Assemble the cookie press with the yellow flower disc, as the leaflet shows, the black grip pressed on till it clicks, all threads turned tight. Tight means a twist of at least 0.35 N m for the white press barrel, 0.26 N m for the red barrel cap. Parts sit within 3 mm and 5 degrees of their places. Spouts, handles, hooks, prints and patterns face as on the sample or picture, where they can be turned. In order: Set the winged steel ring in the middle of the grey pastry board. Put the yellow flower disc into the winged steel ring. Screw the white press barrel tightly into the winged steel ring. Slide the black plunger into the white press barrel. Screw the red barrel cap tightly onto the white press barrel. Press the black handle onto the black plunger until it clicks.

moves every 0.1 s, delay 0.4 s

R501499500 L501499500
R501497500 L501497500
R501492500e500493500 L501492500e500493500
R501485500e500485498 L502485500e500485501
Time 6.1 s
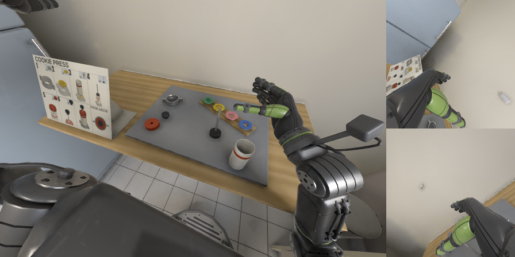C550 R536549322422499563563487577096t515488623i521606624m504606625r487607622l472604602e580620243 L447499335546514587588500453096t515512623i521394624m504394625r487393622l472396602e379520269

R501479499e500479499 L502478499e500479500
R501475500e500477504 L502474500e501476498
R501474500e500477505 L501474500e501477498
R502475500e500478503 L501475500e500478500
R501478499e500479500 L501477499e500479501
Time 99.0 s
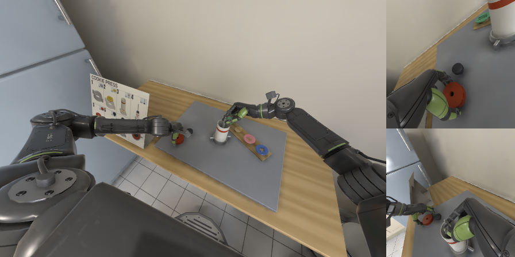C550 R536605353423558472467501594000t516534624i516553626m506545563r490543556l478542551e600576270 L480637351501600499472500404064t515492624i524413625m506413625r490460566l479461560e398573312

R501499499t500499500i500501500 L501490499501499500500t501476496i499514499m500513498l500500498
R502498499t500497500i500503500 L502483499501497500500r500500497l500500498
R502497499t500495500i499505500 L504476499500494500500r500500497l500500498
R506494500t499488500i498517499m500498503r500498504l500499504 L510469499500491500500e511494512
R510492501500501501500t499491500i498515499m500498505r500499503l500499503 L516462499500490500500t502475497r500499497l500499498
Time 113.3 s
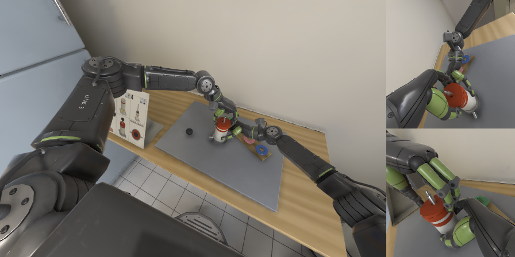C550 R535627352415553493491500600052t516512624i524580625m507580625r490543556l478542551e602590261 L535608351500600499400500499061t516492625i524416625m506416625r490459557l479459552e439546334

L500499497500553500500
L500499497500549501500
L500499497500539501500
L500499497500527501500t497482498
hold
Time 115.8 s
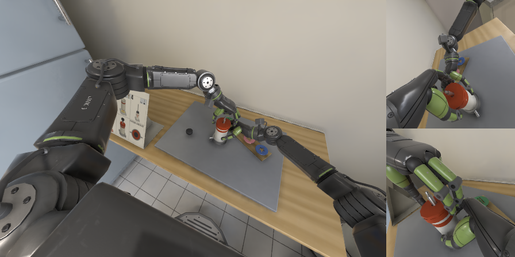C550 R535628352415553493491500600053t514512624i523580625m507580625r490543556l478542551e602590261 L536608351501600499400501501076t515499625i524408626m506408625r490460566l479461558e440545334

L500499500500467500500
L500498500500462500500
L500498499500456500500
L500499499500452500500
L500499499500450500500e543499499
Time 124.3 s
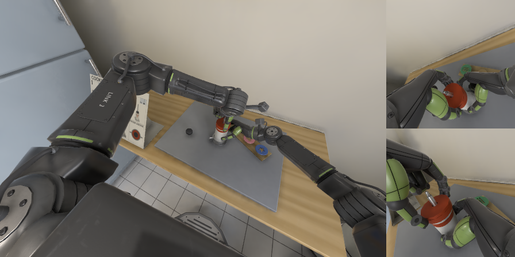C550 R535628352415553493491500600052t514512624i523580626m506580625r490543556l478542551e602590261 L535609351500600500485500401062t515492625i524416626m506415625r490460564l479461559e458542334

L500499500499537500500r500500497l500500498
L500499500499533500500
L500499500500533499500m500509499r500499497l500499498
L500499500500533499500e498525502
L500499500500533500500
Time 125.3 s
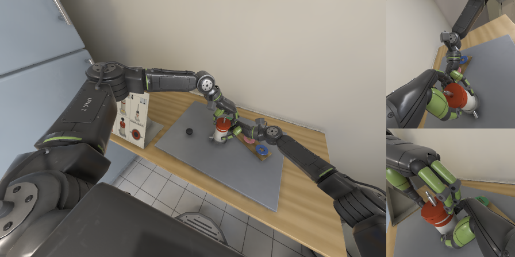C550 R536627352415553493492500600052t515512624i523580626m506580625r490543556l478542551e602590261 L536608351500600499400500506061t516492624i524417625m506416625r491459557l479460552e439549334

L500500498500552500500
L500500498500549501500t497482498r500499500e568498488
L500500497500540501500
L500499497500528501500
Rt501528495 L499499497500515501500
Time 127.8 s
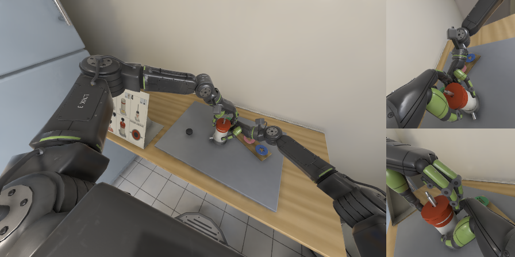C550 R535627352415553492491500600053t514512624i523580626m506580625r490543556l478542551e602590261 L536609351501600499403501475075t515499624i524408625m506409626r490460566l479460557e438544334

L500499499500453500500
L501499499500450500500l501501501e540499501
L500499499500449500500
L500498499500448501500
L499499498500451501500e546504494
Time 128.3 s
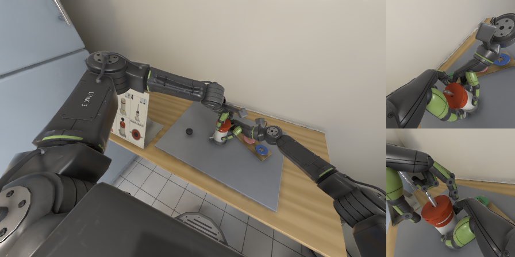C550 R535627352415553492491500600052t514512624i523580626m506580625r490543556l478542551e602590261 L535609351501600499441500419075t515499624i524408625m506409626r490460566l478460559e443542334

L499500498500461501500
L499500499500473501500
L499500499499487500500
hold
L498499499
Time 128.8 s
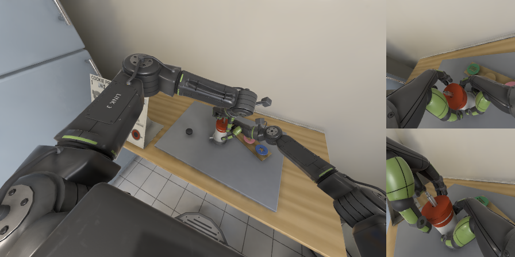C550 R535627352415553492491500600052t514512624i523580626m506580625r490543556l478542551e601590261 L535609351501600501528500404075t515499624i524408625m506409626r490460566l479461560e465543333

L498499499500500500500
L499499499
Rt504535492i499482497m500485497 Lt500492500i500508500m500508500
Rt504538490i499481496m500484496 L499499499500502500500t500488500i500512500m500512500
Rt504539490i499480496m500483496 L499499499500507500500t500488500i500511500m500512500
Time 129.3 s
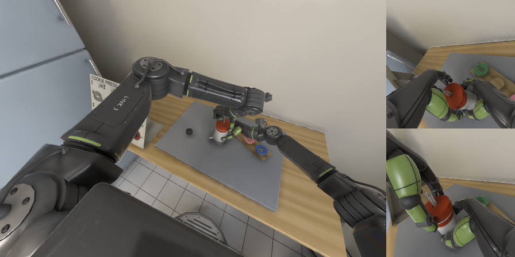C550 R535627352415553492491500600052t514512624i523580626m506580625r490543556l478542551e602590261 L535609351501600500544500410075t515499624i524408625m506409626r490460566l479461560e471545332

L499499499500514500500t500498500i499500500m500501500
L499499499500524500500t500485499i499506500m500507498r500500498l500499498
L500499499500537500500t501470496i499513499m500514497r500500497l500500497e470493505
L499499500500546500500t502462492i499519498m500519495l501500497
L499499500500550499500r500500497l501500497
L499499500500551499500t502461491i499520497m500520495r500500497e458499501
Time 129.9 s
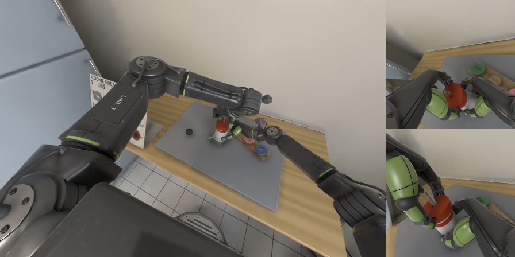C550 R535628352415553492491500600052t514512624i524579626m507580625r490543556l478542551e601590261 L535609351501600500530500405063t516493625i524414626m506414626r490460566l479461560e468544332

L499499500500550500500l500500498
L500499500500547500500r500500497l500500498e471499498
L500499500500542499500e482497498
L500499500500536499500r500500497l500499498
L500499500500533499500
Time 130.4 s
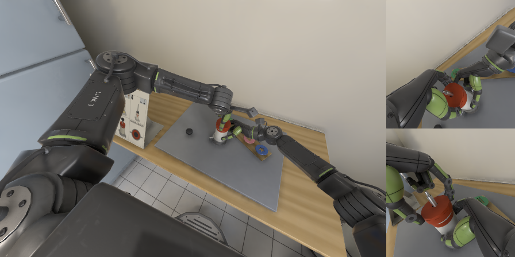C550 R536627352415553492491500600052t514512624i524579626m507580625r490543556l478542551e602590261 L535609350500600499446499416060t515491625i524416625m506416625r490460561l479461556e449542335

L500499500500532499500
L500499500500532499500m500519496r499499499l500499498e499526502
Re498502501 L501499500500533500500e504539502
L501499499500538500500e514546502
L500500498499543500500t497460491r500499499l500499499e526539501
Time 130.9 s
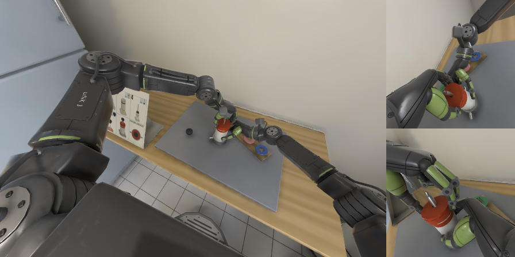C550 R536628352415553492491500600052t514512624i524579626m507580625r490543556l478542551e602590261 L535609350500600499404500471060t515491625i525417625m506416625r491460558l479460553e439542334

L500500497499541499500
L500500496499535499500t492461491m501517496r500498499
L500500496499524500500t490461491i499519498
L501499496499512500500t488460490m502516496
L500499496t486460491
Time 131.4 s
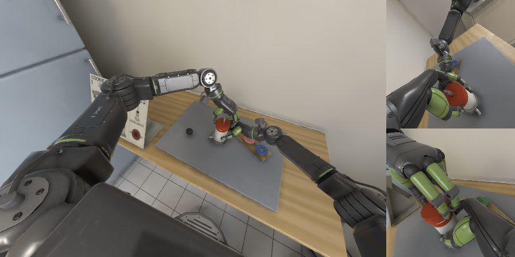C550 R535628352415553493492500600052t516512625i524579625m506579625r490543556l478542551e602590261 L536609351500600500407500536060t523492625i523416625m505418625r490459557l478459551e443559334

Rm500486497
Lt485460490
Rt499539489
Lt484460490
R500497498
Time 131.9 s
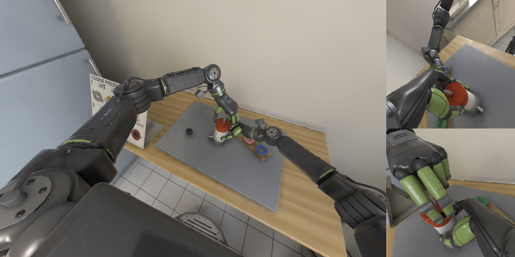C550 R535628352415553494493500600052t518512625i524579625m506578624r490543556l478542551e602590260 L536609351501600499419501559059t524491625i523417625m505419625r490457556l478458551e451562334

R500497497 Lt484460490i500518498
hold
Rt498539489i499482496
hold
hold
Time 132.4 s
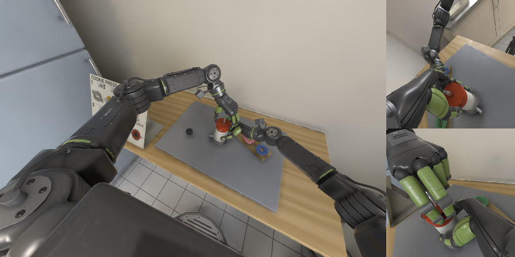C550 R535628352415553494493500600051t518512625i523579625m506579624r490543556l478542551e602590260 L536609351501600499419501559059t518491625i523416625m505417625r490457556l478458551e451562334

Rt496539489 L499500499500501500500t492472495i500513499m501514498
L499500499500498500500t497492500i500504500m501504500
L499500499501489500500t500501500i500499500m500499500
L499500500501478501500t500503500i500497500m500497500e483497500
L499499500500468501500t499506500i499495500m500495500
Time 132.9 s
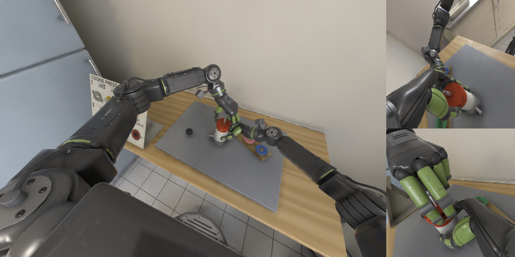C550 R535628352415553495494500600051t518512625i523579625m506579624r490543556l478542551e602590260 L536609351501600499419501558059t516491625i524416625m505416625r490457556l478458551e451562334

L499499500500461500500t499518498i499483499m501483499r500502503l500501501e475487499
L499498499500463499500t499514499i499483499r500502506l501502505
R500499499 L500497498500470499500t499508500i500492500m501492500r500501504l500502504
L501495498500479499500t500500501i500502500r500500503l501502506
L501492498500488500500t500498501r500500502
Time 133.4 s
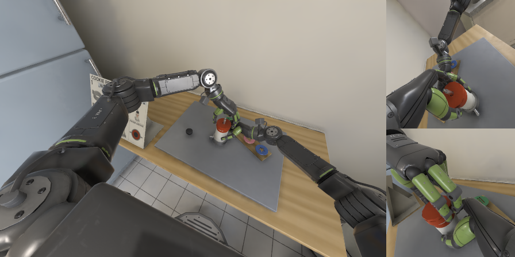C550 R535627352415553493492501600051t514513624i524579625m506580625r490543556l478542551e602590260 L536609351500600499403500523069t516496625i524411626m505412626r490457556l478458551e444561334

L500487498500491500500t500498500l501500504
Rt502538490m500483497 L500481499500490500500r500500502l500500502
L499476499500488500500r500500502
L500471499500485500500r500500502l500500501e502481500
L499473499500484500500r500500502e501479499
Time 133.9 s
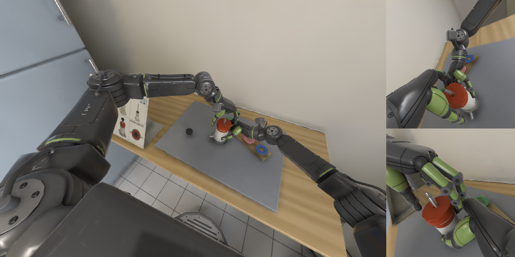C550 R535627352415553492491501600051t513513624i524579625m506580625r490543556l478542551e602590261 L536607351501600499402501481090t515506625i524401625m506401626r490459562l479461558e437554334

L498477499500484500500e502483499
L495483499500483501500
L494483500501483500500
L492488500500483500500
Rt503538490m499482496 L490488501500484500500
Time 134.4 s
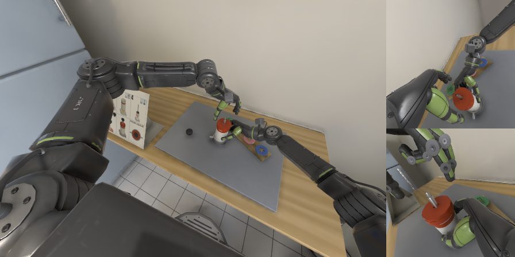C550 R535627352415553492491501600051t514513624i524579625m507580626r490543556l478542551e602589261 L535595351501600499410501457089t515505624i524401625m506401626r490459565l479461560e436545334

L490489501500485501500
L491491501500487501500
L493495500500490500500
L495498500500493500500
L497499500500496500500
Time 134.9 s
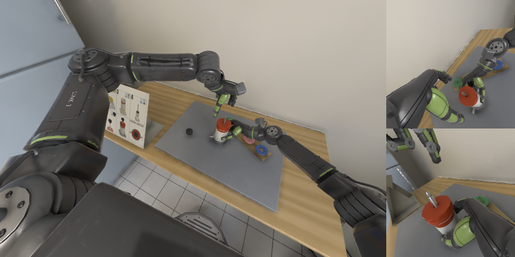C550 R535627352416553492491501600051t514513624i524579625m507580626r490543556l478542551e602590261 L531588352501600500427501431089t515505624i524401625m506401626r490459565l479461560e435540333

hold
hold
hold
Li500499500m500503500
Lt500502500i497497500m499522496
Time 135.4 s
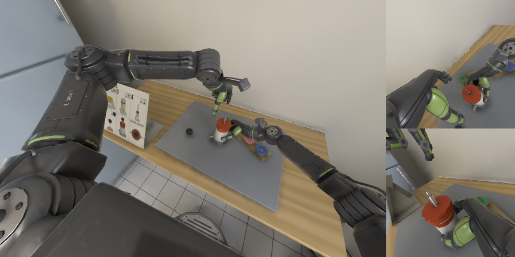C550 R535627352416553492491501600052t514513624i524579625m506580626r490543556l478542551e602590261 L528586352501600500438500422089t515505624i524401625m506401626r490459565l479461560e435539332

Lt500504499i494495499m499541481
Lt500506499i493495499m500549458
Lt500505499i494496499m501534455
Lm501514468
Lm501503487
Lm500500496
Lt500498501i500502501m500500499
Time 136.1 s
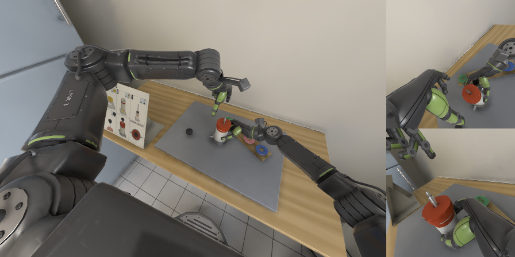C550 R535627352416553492491501600052t514513624i524579625m506580626r490543556l478542551e602590261 L528586352501600500438500422072t515511623i517395624m505454588r490459565l479461560e435539332

L496500499499499499500t500488501i500512501
L491502500498497497500
L485506502496495495500t500487501i500513500
L480510504495493492500i500504500
L476514505494491490500t500495499i500504500e469513492
L474518505493489488500t500497500i500509500m500500499
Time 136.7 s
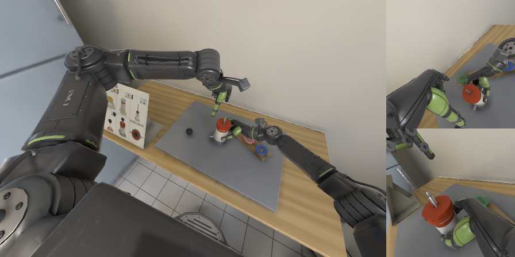C550 R535627352415553492491501600052t514513624i524579625m506580626r490543556l478542551e602590261 L528586352501600499438500421067t515510624i515399625m506456575r490459565l479461560e434539332

L474521504493489487500t500502500i500501500
L474523504493489487500t500492500i500508500
L474523504494489487500t500498500i500497500
Rt504538489m500483495 L475524504495489486500m500500501
L476525503496489486500i500495500
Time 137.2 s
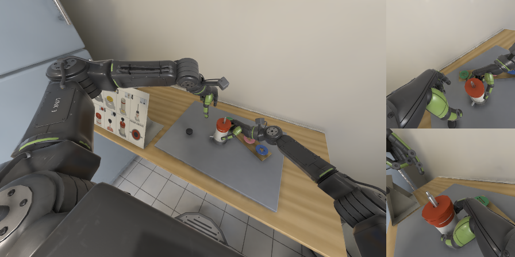C550 R535627352416553492491501600051t514513624i524579625m506580626r490543556l478542551e602590261 L518593355518598490450500413046t515495625i515413625m506456574r490459565l479461560e420545329

L478526502496489486500
L479526503496489486500
L479527503497488485500
L479527502498488485500
L480528501499489486500
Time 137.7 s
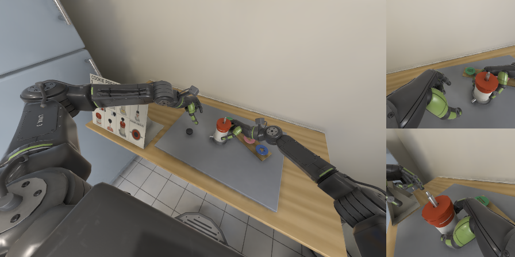C550 R536627352416553492491501600051t515513624i524579625m507580625r490543556l478542551e602590261 L505607358547587486471500404044t515493625i515413625m506456575r490459565l479461560e400558317

L483526501500490487500
L486523500500491488500
L489517500500493491500
L493512500500495494500
L497506499500497496500
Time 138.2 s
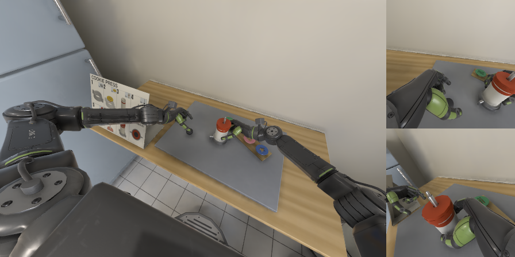C550 R536627352416553492491501600051t515513624i524579625m507580625r490543556l478542551e602590261 L496620360569572493490500401044t515493625i515413626m506456575r490459565l479461560e393565308

hold
hold
hold
hold
hold
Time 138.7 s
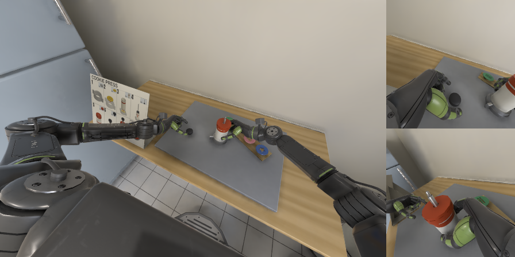C550 R536627352416553492491501600051t515513624i524579625m507580625r490543556l478542551e602590261 L491628361580560501501500400044t515493625i515413626m506456575r490459565l479461560e390572303

L501499498
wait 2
L504505499i500502500
L508511499500499499500t500498500i500504500
L509512498i500505500
L507510498i500505500
L505507499t500498500i500505500e506505504
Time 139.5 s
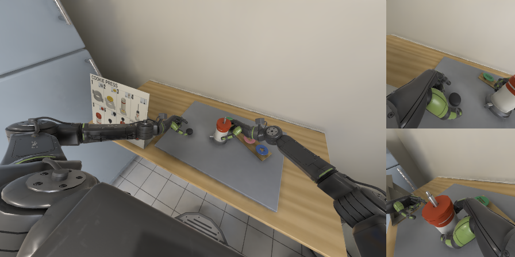C550 R536627352416553492491501600051t515513624i524579625m507580625r490543556l478542551e602590261 L491628361580560501501500400044t515493625i515413626m506456575r490459565l479461560e390572303

L503503499i500505500
L502500499t500498500i500505500
Lt500498500i500505500
Lt500498500i500505500
Lt500497500i500505500
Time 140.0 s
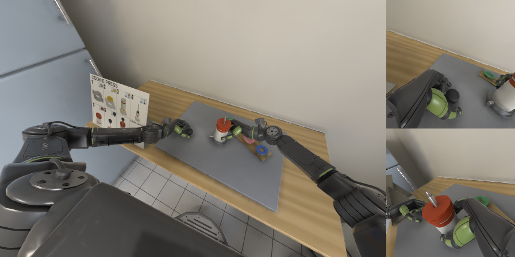C550 R536628352416553492491501600051t515513624i524579625m507580625r490543556l478542551e602590261 L495634361580559502502500400038t515491625i515420626m506456575r490459565l479461560e393578304

Lt500496500i500505500
Li500505500
Lt500495500i500506500
Lt500495500i500506500
Lt500494500i500506500
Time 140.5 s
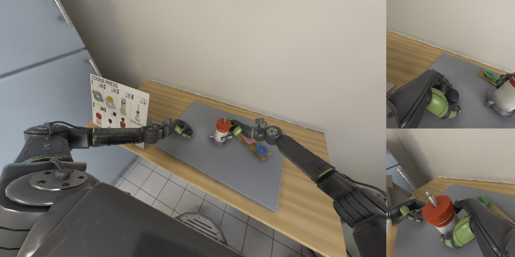C550 R536628352416553492491501600051t515513624i524579625m507580625r490543556l478542551e602590261 L495635361580559502502500400032t515488625i515427626m506456575r490459565l479461560e394578304

Lt500494500i500506500
L500498499t500493499i500507498m500500499
L500495499t501478495i503521493m500500497r500500498l500500498
L501491498t503464488i506534484r500500497l501500497
L502484498t504458483i507538479m500500497
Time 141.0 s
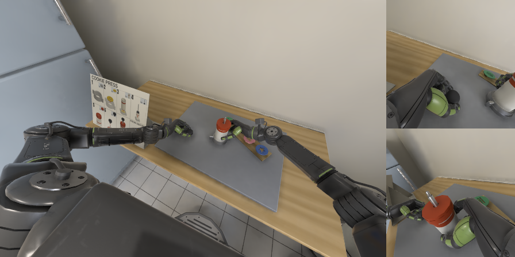C550 R536628352416553492491501600051t515513624i524579625m507580625r490543556l478542551e602590261 L495635361580559502502500400023t515482625i515433626m506456575r490459565l479461560e394578304

L505477498i507539479m500500497r500500497l501499497
L510470497t505457483i508541478m500500497r500500497
L516464495m500500497l500500498
L522461493m500500497r500500497l500500498
L526460492500500499500
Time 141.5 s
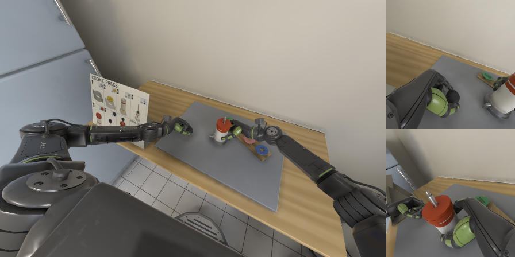C550 R536628352416553492491501600051t515513624i524579625m507580625r490543556l478542551e602590261 L495630361580559502502500400019t515479624i516435625m506456571r490459563l479461557e393576305

L528460492m500500497r500499497l500499498e513493516
L528460492e517490519
L530461492m500500497l500499498e520493520
L532463491m500500497r499499499
L535467490
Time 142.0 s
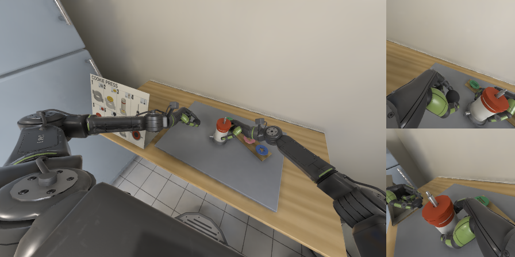C550 R536628352415553492491501600051t515513624i524579625m507580625r490543556l478542551e602590261 L505611358581559502502500400019t515479624i515435625m506456567r490459559l479460554e395571309

L537470490
L536481490m500499500r500499499l500499499
L533492491e533503517
L524501493
L514505495
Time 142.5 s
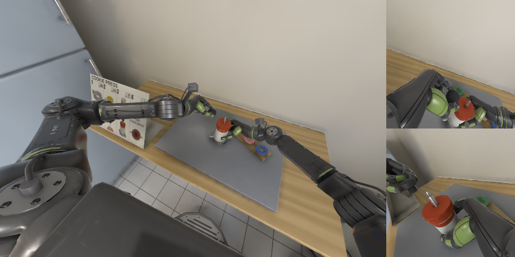C550 R535628352416553492491501600051t515513624i524579625m507580625r490543556l478542551e602590261 L522592354580559501502500400019t515479624i515435625m506456563r490458557l478459552e406568319

L506505497
hold
hold
hold
hold
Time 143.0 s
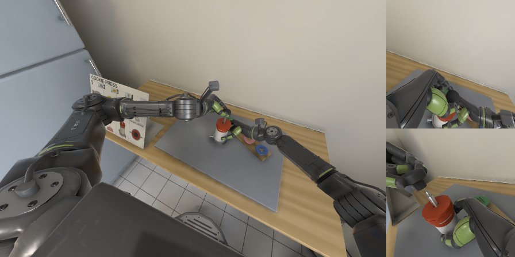C550 R535628352415553492491500600051t515513624i524579625m507580625r490543556l478542551e602590261 L535590350580559502502500400019t515479624i515435625m506455563r490457556l478458551e420570327

L500500500
L501501500500500501500
L501501500
L501501500500500501500
L500503499
L500504499
L500505499
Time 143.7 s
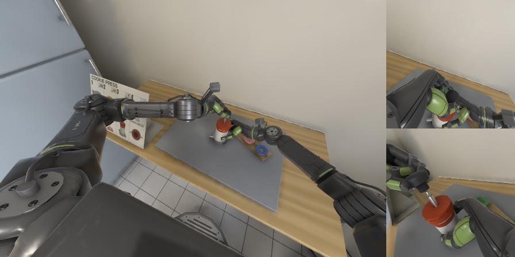C550 R535628352415553492491501600051t515513624i524579625m507580625r490543556l478542551e602590261 L535591351580560501502500400019t515479624i515435625m506455563r490457556l478458551e421570327

L500505498
L500503498
hold
hold
L500501499
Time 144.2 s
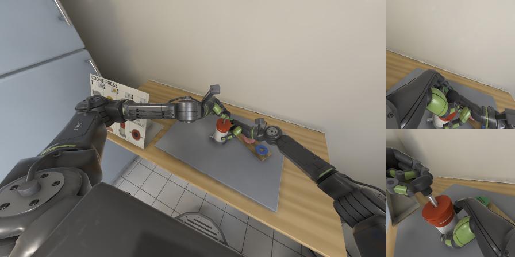C550 R535628352415553492491501600051t515513624i524579625m507580625r490543556l478542551e602590261 L535594351580560502502500400019t515479624i515435625m506455563r490457556l478458551e421572327

L500504499
L500507498
L500511498t503457483
L500514498
L500516498
L500518499
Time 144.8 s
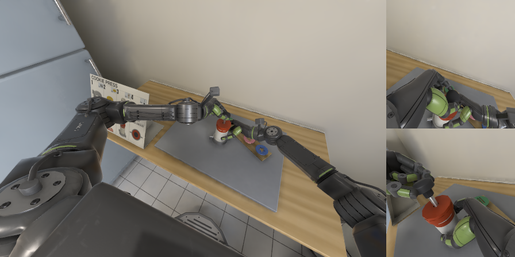C550 R535628352416553492491501600051t515513624i524579625m507580625r490543556l478542551e602590261 L535595351580560502502500400019t516479625i515435625m506455563r490457556l478458551e421573327

Rt502537490i498480497 L500518499
L500518499
hold
Lt499457483
hold
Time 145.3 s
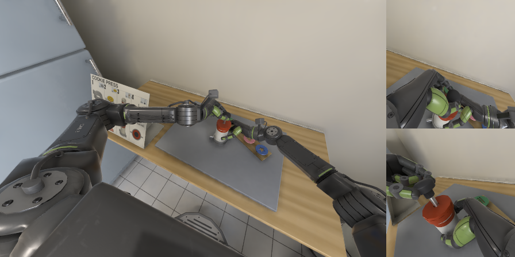C550 R536628352416553492491501600051t515514624i524579625m507581625r490543556l478542551e602590262 L535596352581558502502501400020t519480625i516436625m506455563r490457556l478458551e421574327

L500516498
L501512498
L501507498e503498502
L501502498e502495503
L500497498
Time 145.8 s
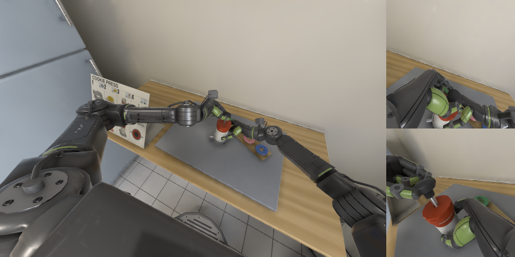C550 R536628353416553492491501600051t514514624i524579626m507581625r490543556l478542551e602590262 L535596352581558502502502400020t521480625i516436625m506455563r490457556l478458551e421575327

L500493498
L500490498
L500490498t503457483
Rt504538490 L500493498
hold
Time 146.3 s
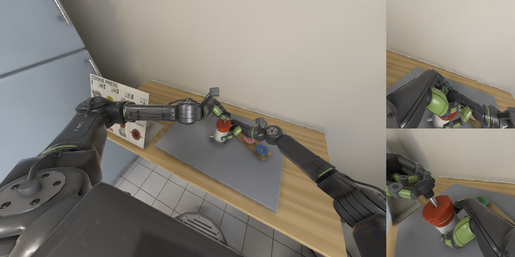C550 R535627352415553492491501600051t514513624i524579626m507580625r490543556l478542551e602590261 L535595352580560502502500400020t518480625i515436625m506455563r490457556l478458551e421572327

hold
Lt504457483
hold
hold
L499502498
L499504498
